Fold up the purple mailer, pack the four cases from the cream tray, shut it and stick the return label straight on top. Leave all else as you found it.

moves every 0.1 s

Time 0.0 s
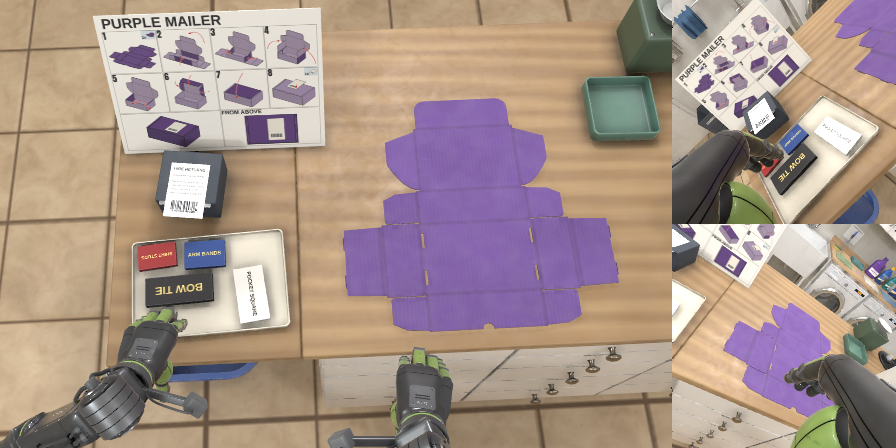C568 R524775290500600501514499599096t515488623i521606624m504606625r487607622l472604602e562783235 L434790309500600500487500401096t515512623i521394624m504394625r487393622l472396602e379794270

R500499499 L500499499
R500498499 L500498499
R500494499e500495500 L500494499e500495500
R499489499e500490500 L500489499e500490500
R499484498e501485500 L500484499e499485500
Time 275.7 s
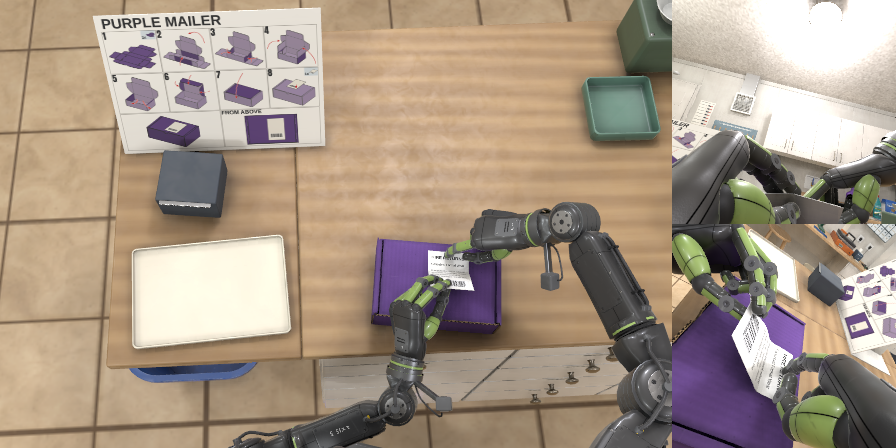C568 R567826365494600501403494524000t533578594i528609621m505540564r490538559l478537555e615773290 L547815345563512577546573450002t514462624i523446625m506444623r490458559l478459555e459847271

Ri500498501 Lt501509500
L497499496t501508500m500496501
L494498491m501498501r500500502l500500502
Ri500499501 L493498487t502503500m501498501
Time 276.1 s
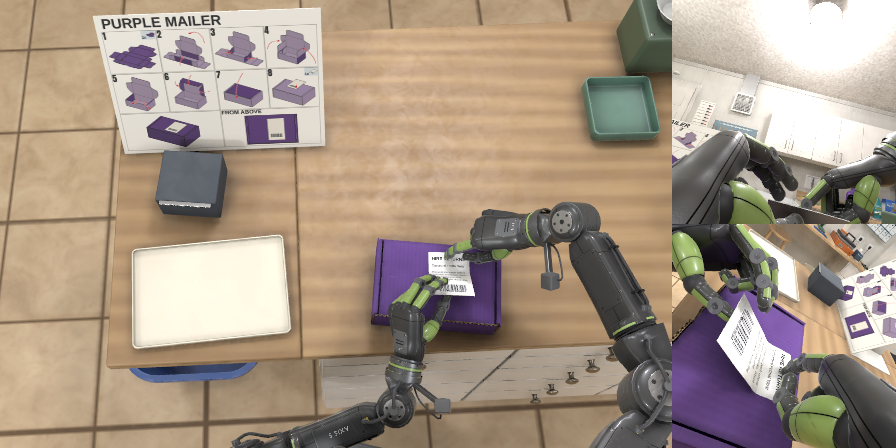C568 R567826365494600501403494524000t533578594i529608622m505540564r490538559l478537555e615773290 L547815344563512577546573450020t513473624i523438625m506439624r490458561l478460556e458848270

Ri499500501 L491497485t503500500r500500502
Ri499501501 L483495480t503498500r500500502l500500501
L472492475
Ri499501500 L463491476t501496500
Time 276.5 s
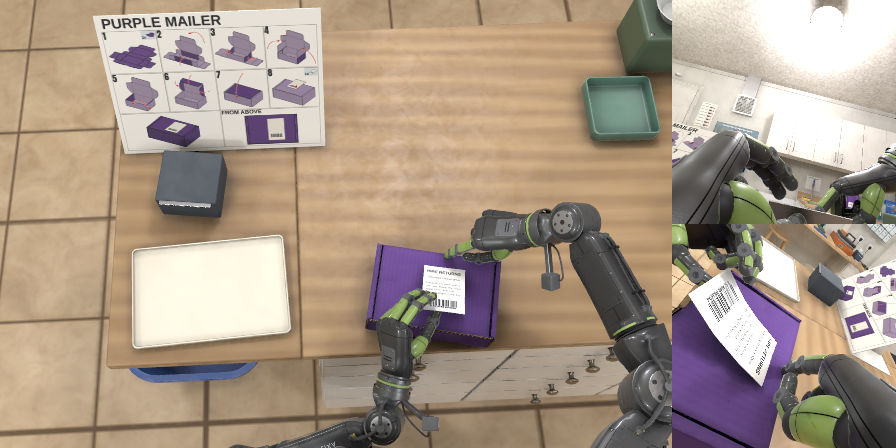C568 R567826365494600501403494524000t533578594i529610622m505540564r490538559l478537555e616773290 L539814335563513577546573450020t516472624i523437625m507438625r490458564l478460558e451848264

R498500500 L460489482r500501501l501501501
Ri499500500 L458488489t500497500
Ri499501499 L457487495r500501501
L468490498t499499500r500501501
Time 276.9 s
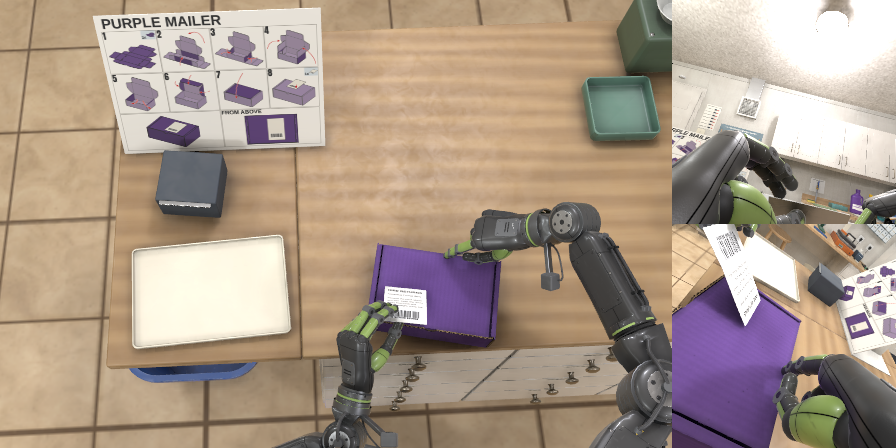C568 R567826365494600501403494524000t533578594i529610622m505540564r490538559l478537555e615773290 L522809330563513576546573450016t516469624i523437625m507438625r490459565l479461559e434845259

Ri499502499 L486495499t499499500
Ri499502499
Ri500501499 Lt499500500
Ri500501499
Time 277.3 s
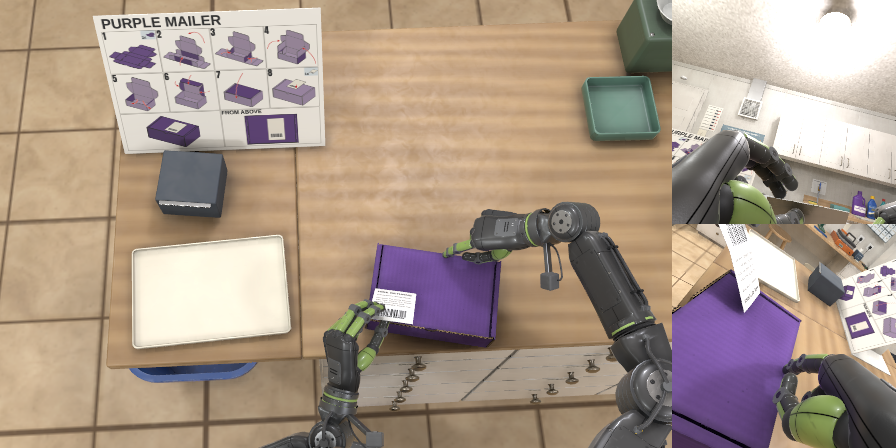C568 R567826365494600501403494524000t533578594i529611621m505540564r490538559l478537555e615773290 L518808330563513576546573450016t516468624i523437625m507437625r490460566l479461559e431844258

Ri500499500
R501494498i500498500 Li500504500m500505500
R506481495500501500500 L499498499
R513470490500503500500i500499500 Li500504500m500505500
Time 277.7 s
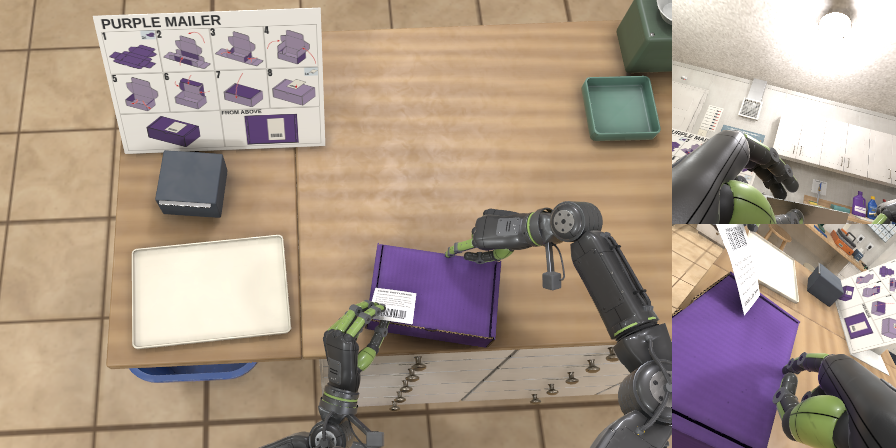C568 R568823364494600501403494525000t533578594i529610621m505540564r490538559l478537555e617771289 L518808331563512577546573450013t515468624i524440625m507441625r490460566l479461559e431844258

R522470484500504500500 L500497499i500505500m500505500
R525477482500505500500i500500501 L501497498m500505500
R515488488 Li500505500m500505500
R504496496 L500498499i500505500m500505500
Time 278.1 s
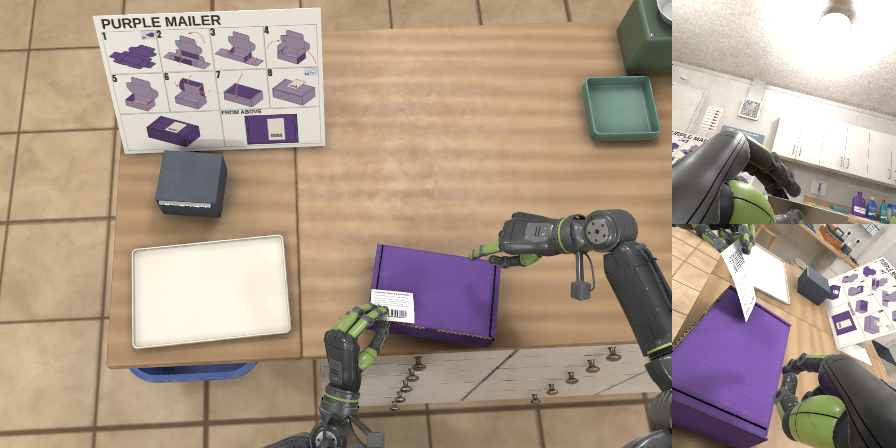C568 R577813358495600502405494530000t533578594i529610621m505540564r490538559l478537555e624767282 L519807330563512576546573450008t515468624i524445625m507447625r490460566l479461559e431845258

L499498500t500499500i500502500m500501500
R498499500 L499497500t500495499i500501499m499501499r500500499
Lt501492498i499501498m499501498r500500497l500500497
L500497499t501494499i500500499
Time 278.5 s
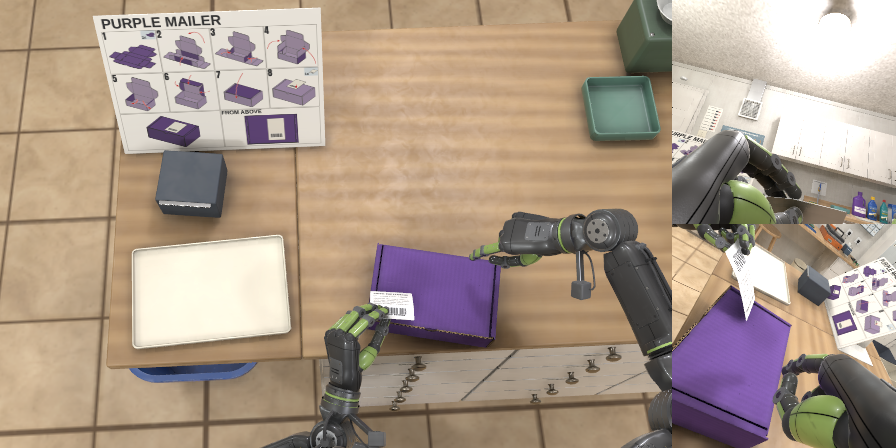C568 R577813358495600501405494530000t533578594i529610622m505540564r490538559l478537555e624767282 L519806330563512577546573450001t515465624i523448624m506449624r490460565l479461559e432845259

Lt500498500m500501500r500500497
L505497501i500500501r500500497l500499498
L520495506497500502500r500499498e526507510
Re499496501 L535495512495499503500t500499500m500501500e544509514
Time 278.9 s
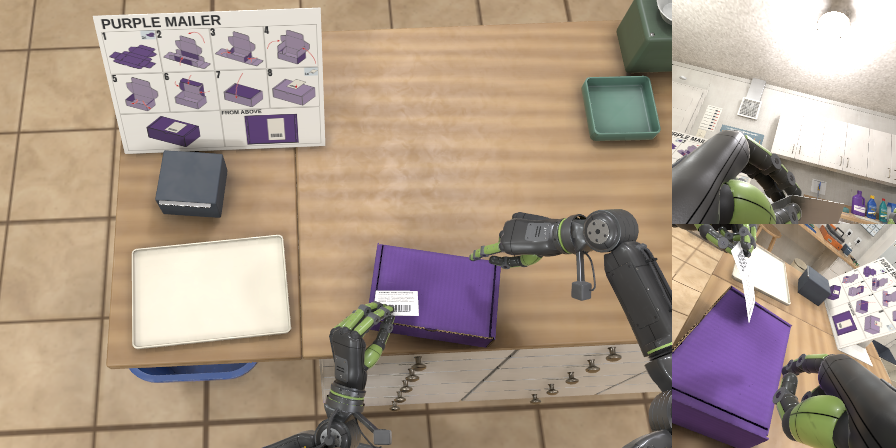C568 R577813358495600502405494530000t533578594i529610622m505540564r490538559l478537555e624767282 L523805332563514576545573449000t515463624i523448625m506450624r490460561l478460555e437846260

L540497516494499504500i500501500e549507515
L540500518494500504500i500501500m500501500e547504516
L539501518494500504500t500499500m500501500e544501516
L533501516495500503500t500498499i500502499m500502499
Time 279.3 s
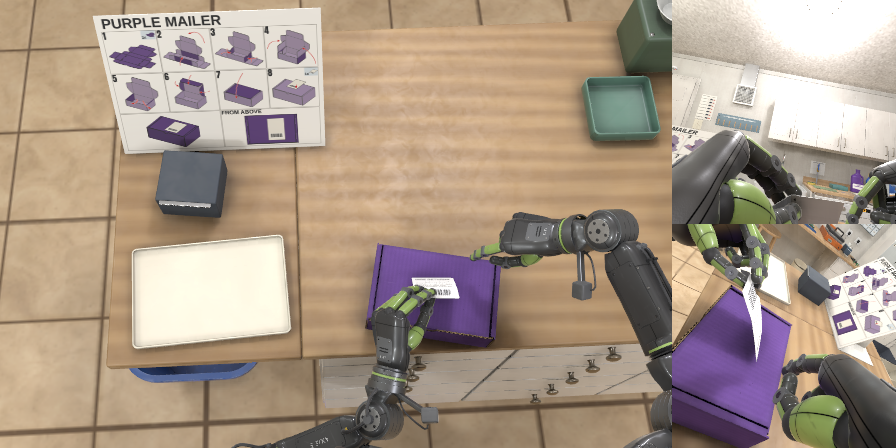C568 R577814358494600501405494530000t533578594i529610622m505540564r490538559l478537555e624767282 L541806339561524575542571443000t515462624i523449625m506450625r490459561l478460555e458848267

L517500509497500502500t500497499r499499499
Lt500496499i500502499m500503499l500500499
Lr500499498l500500498
L498499499t500496499
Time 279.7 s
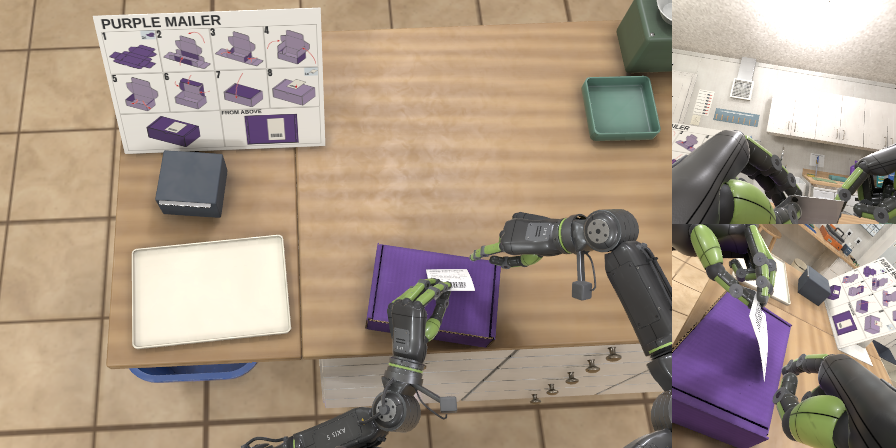C568 R577813358495600501405494530000t533578594i529610622m505540564r490538559l478537555e624766282 L545806342561528575541570441000t515462624i524449624m506451625r490458560l478459554e463848268

R497500499 L499500499502501500500i499502500
R493503500 L498503500507503501500t500495499r500500499
R488505500 L497506500511506502500l501499499
R485506500 L497506499512508502500i500503499m500503499
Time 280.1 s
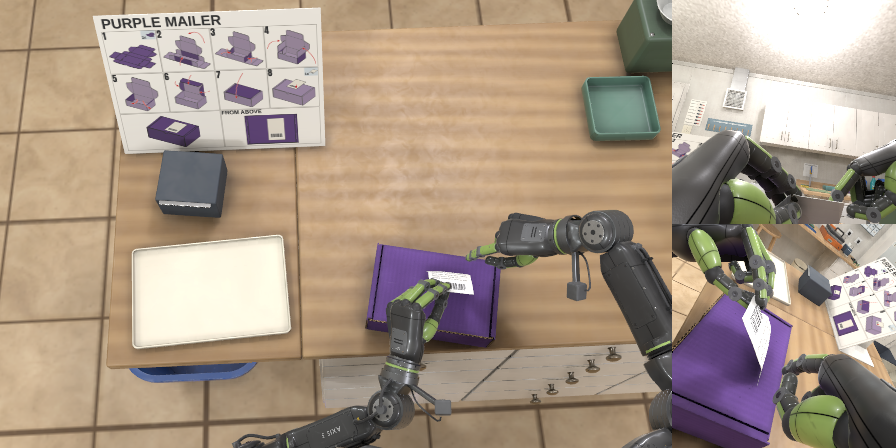C568 R574815359494600502405494530000t533578594i529610622m505540564r490538559l478537555e624767282 L545807342564522574537576446000t515462624i523449625m506451625r490458558l478459553e457847271

R484506499 L497506499512508501500t500495498r499499499
R485506499 L498506498511506501500m500504498
R488505499 L499507498508504501500t500494498i499503499m499504498
R493502499 L499507498505502500500
